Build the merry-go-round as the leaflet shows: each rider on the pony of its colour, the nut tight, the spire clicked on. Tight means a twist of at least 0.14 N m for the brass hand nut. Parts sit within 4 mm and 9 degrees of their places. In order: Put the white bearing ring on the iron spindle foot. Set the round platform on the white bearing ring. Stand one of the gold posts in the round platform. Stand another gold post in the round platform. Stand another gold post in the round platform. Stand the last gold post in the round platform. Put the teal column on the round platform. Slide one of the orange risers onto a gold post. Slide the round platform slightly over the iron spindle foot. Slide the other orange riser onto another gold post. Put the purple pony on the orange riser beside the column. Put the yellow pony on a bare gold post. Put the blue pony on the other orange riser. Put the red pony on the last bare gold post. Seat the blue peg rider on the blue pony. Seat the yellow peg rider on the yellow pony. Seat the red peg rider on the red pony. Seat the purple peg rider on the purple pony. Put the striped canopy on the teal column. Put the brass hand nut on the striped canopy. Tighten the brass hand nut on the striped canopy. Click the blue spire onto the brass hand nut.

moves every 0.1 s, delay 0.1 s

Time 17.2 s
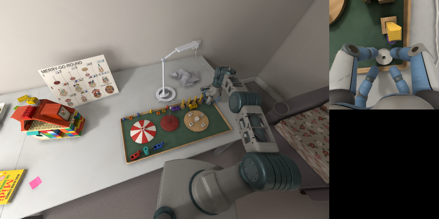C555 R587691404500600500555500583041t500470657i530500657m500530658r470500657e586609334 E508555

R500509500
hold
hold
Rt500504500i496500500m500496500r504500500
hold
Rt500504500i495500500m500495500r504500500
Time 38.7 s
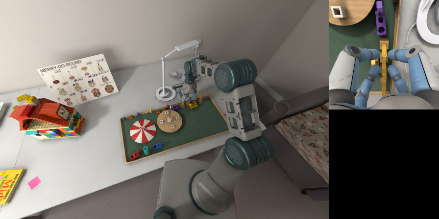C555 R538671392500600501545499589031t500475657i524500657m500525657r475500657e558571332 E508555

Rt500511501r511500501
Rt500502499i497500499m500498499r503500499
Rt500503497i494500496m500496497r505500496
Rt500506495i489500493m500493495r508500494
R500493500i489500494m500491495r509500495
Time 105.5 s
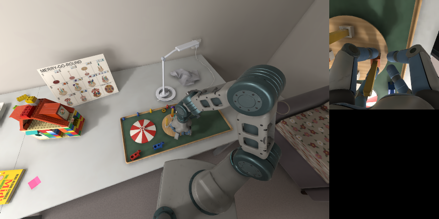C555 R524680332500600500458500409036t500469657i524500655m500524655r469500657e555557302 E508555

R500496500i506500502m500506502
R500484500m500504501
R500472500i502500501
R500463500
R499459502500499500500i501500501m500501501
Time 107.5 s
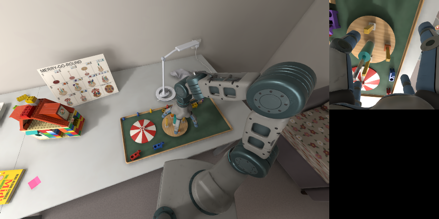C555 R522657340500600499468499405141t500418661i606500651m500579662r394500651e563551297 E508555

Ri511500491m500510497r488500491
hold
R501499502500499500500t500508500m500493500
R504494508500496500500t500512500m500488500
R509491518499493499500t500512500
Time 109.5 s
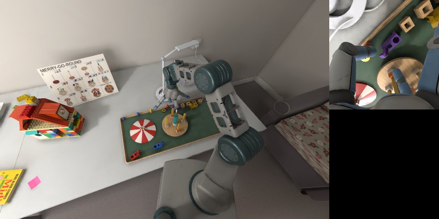C555 R514675382507599492536491407048t500470657i624500638m500537658r376500638e541574334 E508555

Rt500512500m500487500
Rt500505500m500487500
Rt500502500m500492500
Rt500502500i499500500m500498499r501500501
Ri500500499m500496500r501500500
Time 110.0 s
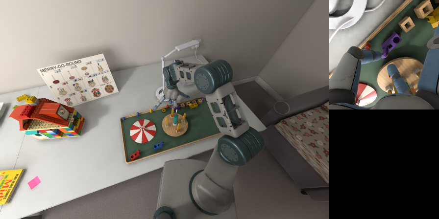C555 R514675382507600493536491407024t500479658i624500638m500522658r376500638e541574334 E508555

R500501500t500501499i499500501m500497499r501500501
R500502500t500501500i501500499m500498500r499500499
R500508499500499500500m500498500r499500499
R500514499501499500500
R500516499
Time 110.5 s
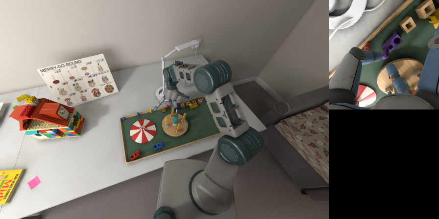C555 R514677382507600493537491407019t500481658i624500638m500520658r376500638e541574334 E508555

R500515499
R500510500
R500504500
hold
hold
Rt500504500m500496500
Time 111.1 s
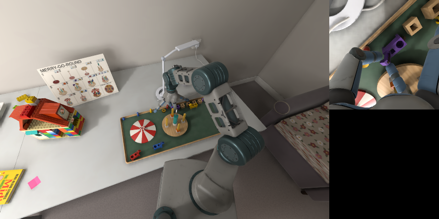C555 R513683382507600494537492407018t500481658i624500638m500519658r376500638e540577335 E508555

Rt500505500m500495500
Rt500505500m500495500
Rt500505500m500494500
Rt500506500m500494500
Rt500503498m500495497r500500501
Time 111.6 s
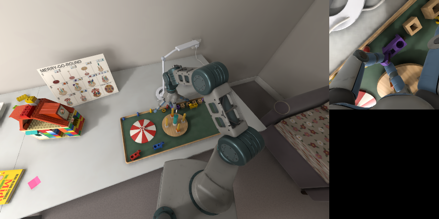C555 R513683382507600494537492407008t500487659i624500638m500514659r376500638e540577335 E508555

Rt500510493i497500503m500484490r504500504
Rt500516489i494500505m500474482r507500506
R500499500t500519488i493500506m500471480
R500490499i493500506r507500505
R500477498i493500505r507500505
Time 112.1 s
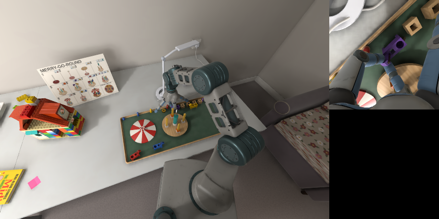C555 R513681382507600494537492407004t500489656i618500644m500512657r383500644e540576335 E508555

R499463494i493500505r507500505
R497452490500501500500i493500505r507500505e509479481
R494447483500502500500i493500505r507500505e510477476
R493447477500503500500i493500505r507500504e509477475
R492449474499503500500i494500504r507500504
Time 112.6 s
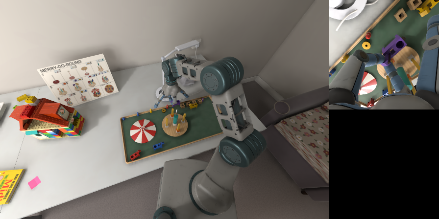C555 R512659376506600495535493406004t500489656i609500650m500512657r392500650e544567326 E508555

R491450473499504500500i497500502r507500504
R492454474499504499500i500500499r507500504
R493462476499503499500
R495483485i500500499
R497505494i495500503
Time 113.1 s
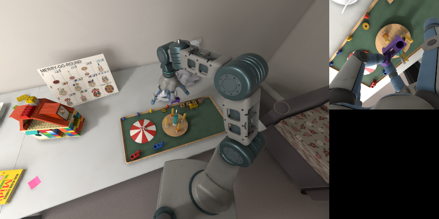C555 R507636363506600495529493404004t500489656i605500652m500512657r401500656e549556313 E508555

R499512499i492500504
R500506500499500500500
hold
hold
R500513501500501500500
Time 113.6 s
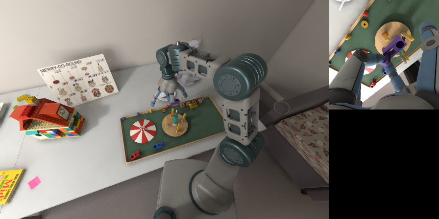C555 R507639362506600493529492405004t500489656i598500656m500512657r402500656e549556313 E508555

R500526501501501499500
R500530501501501499500
R500526500501501500500
R501516500
hold
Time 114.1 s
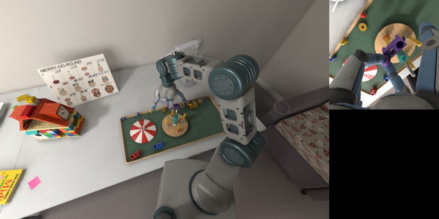C555 R507652362507600494527493404004t500489656i597500656m500512657r402500656e546559316 E508555

hold
hold
R500501500
R500503500501499500500
R500504499
R500504499
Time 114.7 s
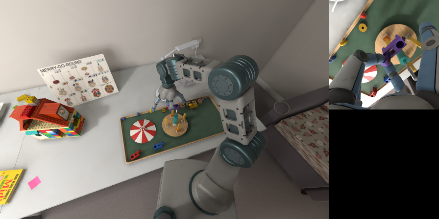C555 R507653362507600495528494404004t500489656i597500656m500512657r402500656e546559316 E508555

R500505500
R500505501
R500504500
hold
hold
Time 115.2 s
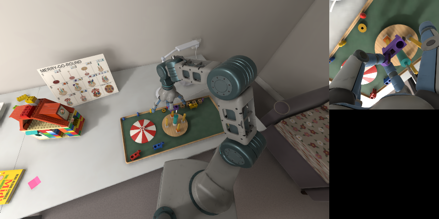C555 R507655362507600495528494404004t500489656i597500656m500512657r402500656e546559316 E508555

hold
R500512500
R500525500
R500531501
R501529500
R501522500
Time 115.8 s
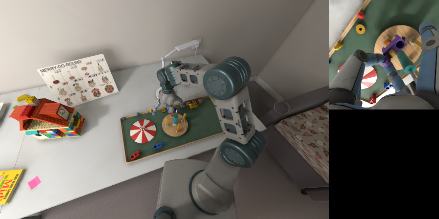C555 R507664362507600495528493404004t500489656i597500656m500512657r402500656e543562319 E508555

R500514500
R500506500t500517490m500471480
Re501503499
hold
hold
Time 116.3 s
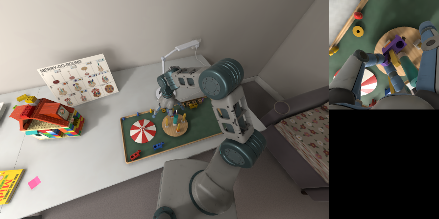C555 R507670363507600495528494404004t500489657i597500656m500512657r402500656e542565321 E508555

hold
hold
Rt500509495m500485491
Rt500499500m500501500
Rt500498500m500502500
Rt500496500m500504500
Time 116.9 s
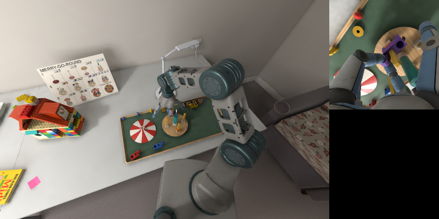C555 R507670363507600495528494404007t500487657i597500656m500513657r402500656e542565321 E508555

Rt500496500m500503500
Rt500497500
Rt500498500i511500494m500502500r489500494
Ri518500490m500502500r482500489
R500493500500501500500t500499501i518500489r482500488
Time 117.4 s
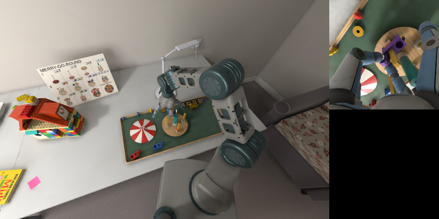C555 R507670363507600495528494404015t500483657i602500654m500517657r397500654e542565320 E508555

R500479500i516500489r484500488
R502468501501507499500i510500492r489500491
R505464503502519498500t500499500i508500493
R507469504502530498500
R508477505503537497500r498500498
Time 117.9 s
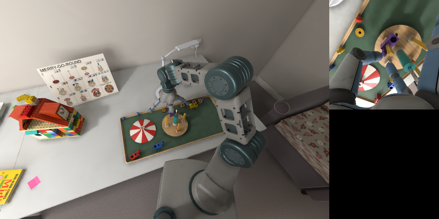C555 R509656364507600496508496400018t500481658i622500640m500518657r378500640e546559316 E508555

R509485506504541497500
R509490506504542497500i501500499
R510492505505542497500
R510494505505542497500
R510496506505542497500e503502500
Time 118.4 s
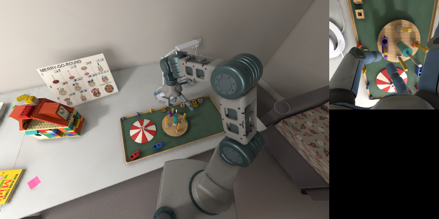C555 R514649366510600498436505424018t500481658i624500638m500518657r376500638e548557315 E508555

R510497507505542497500e503503500
R510498506506541498500
R509499505506541498500
R509499506507542498500
R510499506507542499500
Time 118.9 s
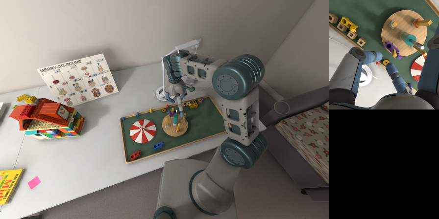C555 R519648369513599499402513486018t500481658i624500638m500518657r376500638e549558315 E508555

R510500506507542499500
R510500506507542499500
R509500506508542499500
R509501506508541499500e501505502
R510501505508541499500
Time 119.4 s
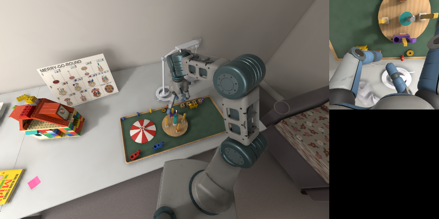C555 R524648373516599502428510568018t500481658i624500638m500518657r376500638e550559316 E508555

R510501505508542499500
R509501506509542500500
R509501506509541500500
R510500505509541500500
R510500506509541500500
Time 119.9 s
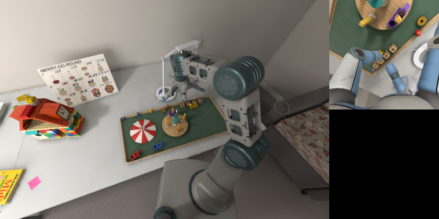C555 R529649376519598504491498600018t500481658i624500638m500518657r376500638e550560316 E508555

R510501506510541500500
R510501506510542501500e503506501
R510501506510541501500e503507501
R510501505510541501500e503506500
R509502506511541501500
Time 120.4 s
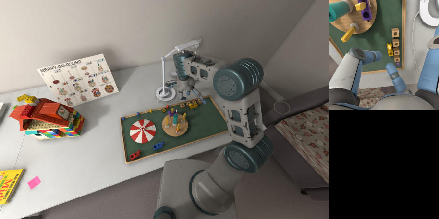C555 R535649380522597506569480569018t500481658i624500638m500518657r376500638e551562317 E508555

R510502506511541501500
R510503506511541501500
R510504506512541501500
R509505506512540502500
R509506505512540502500
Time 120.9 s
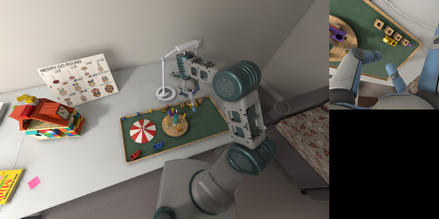C555 R540651383525597507597475503018t500481658i624500638m500518657r376500638e552564318 E508555

R510507505512540502500
R509509506512540502500e502512502
R509512506512540502500e502514503
R510516505512539502500
R508524505512535502500
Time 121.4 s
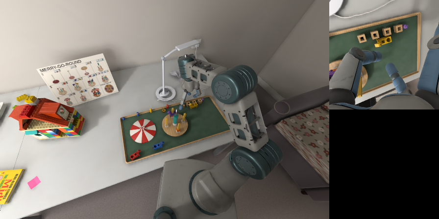C555 R546656386528596509565488425018t500481658i624500638m500518657r376500638e553571320 E508555

R507535504510528502500
R504539503507518502500
R502535501503508501500
R501523500
R500510500
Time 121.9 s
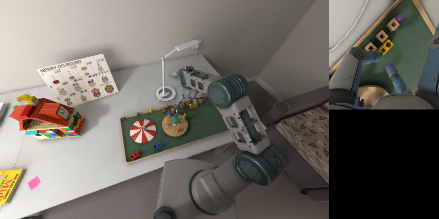C555 R548674388529595510533499406018t500481658i624500638m500518657r376500638e552581323 E508555

hold
hold
hold
R500507500
R500514500
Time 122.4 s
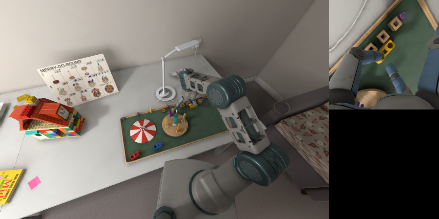C555 R548675388529595510534500406018t500481658i624500638m500518657r376500638e553581324 E508555

R500517500e499511502
R499515500501499500500
R500509500
hold
hold
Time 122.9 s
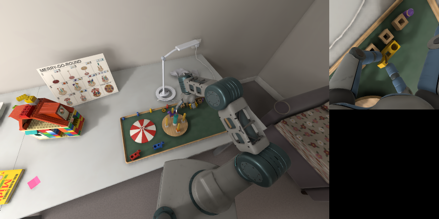C555 R548682388529595511535500406018t500481658i624500638m500518657r376500638e552584324 E508555

hold
Rt500505500m500495500
hold
Rt500505500m500495500
Rt500506500m500495500
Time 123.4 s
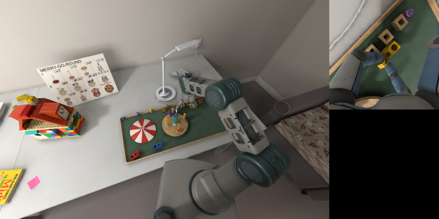C555 R548682388529595511535500406011t500485658i624500638m500515658r376500638e552584324 E508555

Rt500506500m500495500
Rt500504498m500494497
Rt500510493i497500502m500482489r504500504
Rt500516488i494500505m500472480r507500506
R500498500t500518488i493500506m500471480
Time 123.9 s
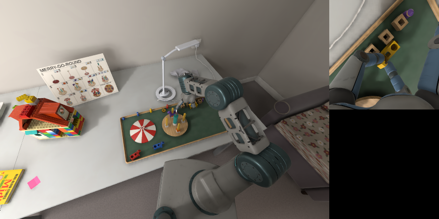C555 R548682388529595511535500406005t500488657i621500640m500512657r379500641e552584324 E508555

R500486500t500519489i493500505r507500505
R499472500500499500500i493500505r507500505
R497458499498494500500t500518489i493500505r507500505
R496452499495488499500i493500505r507500505
R492458499491478498500i493500505r507500505
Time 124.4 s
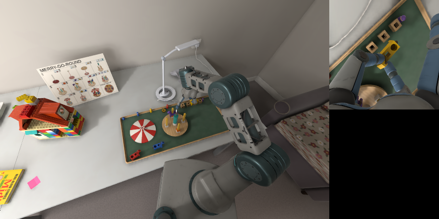C555 R547665388528595511543498410004t500488657i611500648m500512657r389500648e553575321 E508555

R488468498487470498500i493500504r507500504
R486477498486465498500i493500504r507500504
R486484498486463499500i492500504r507500504
R487489497486463499500i492500504r507500504
R486491497486462499500
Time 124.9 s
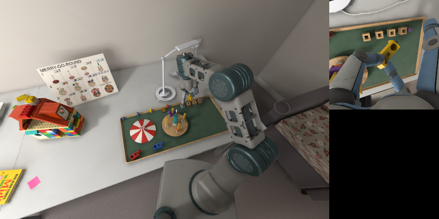C555 R541654386526597505585480451004t500488656i602500654m500512657r398500654e551569322 E508555

R485493498486461500500
R486495497486461501500
R487496497487461502500
R488496496487462503500
R489496495487462503500
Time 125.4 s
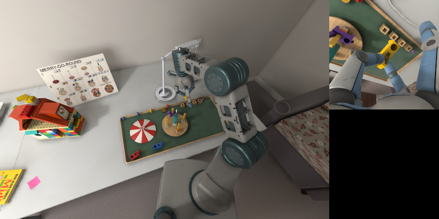C555 R533650385523597499594479526004t500488656i598500656m500512657r402500656e547566325 E508555

R491495495487461503500
R492495494488460504500
R492496493488460505500
R494496492488461505500
R495496492488461506500
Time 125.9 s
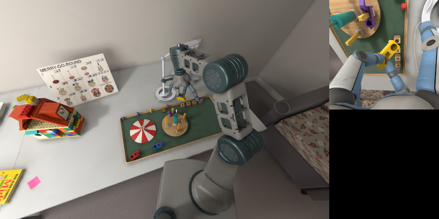C555 R528648380519598490544500590004t500488656i598500656m500512657r402500656e545563326 E508555

R496496491489461507500
R498495490489461507500
R499495489489460507500
R499496489490460508500
R501496488490461509500e510499497
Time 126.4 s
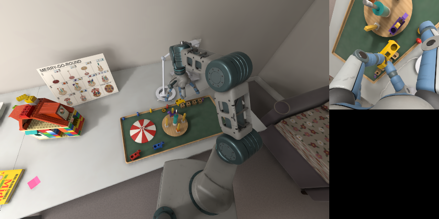C555 R527646375516597484477519595004t500488656i598500656m500512657r402500656e547561325 E508555

R503496487490462509500e511499496
R504496486490462510500e511497496
R503496486491461510500e510498495
R504495486491462511500
R504496486491462511500
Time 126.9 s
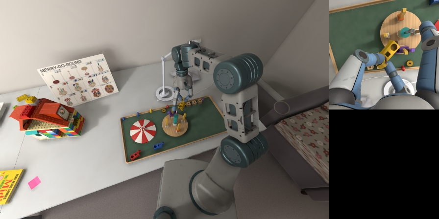C555 R528644367512597477412521543004t500488656i597500656m500512657r402500656e553560321 E508555

R504498487492462512500
R504500487492462512500t500518490m500471480
R504505487493466512500
R503512489494472510500
R502517494496483506500
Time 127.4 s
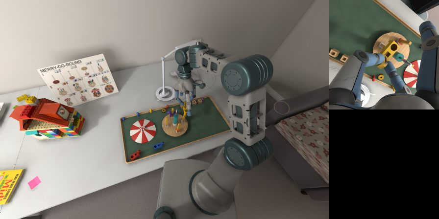C555 R530646360509595471403503477004t500488657i597500656m500511657r402500656e558561320 E508555

R501518498498493503500
R500512500
hold
hold
hold
R500501499
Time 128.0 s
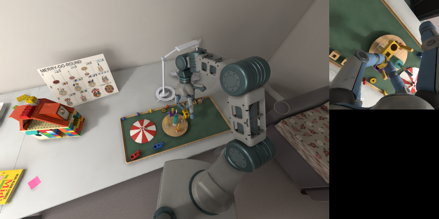C555 R530651359509595470404500471004t500488657i597500656m500511657r402500656e558562321 E508555

R500503499499501499500
R500505499
R500506500
R500505499
R500505500
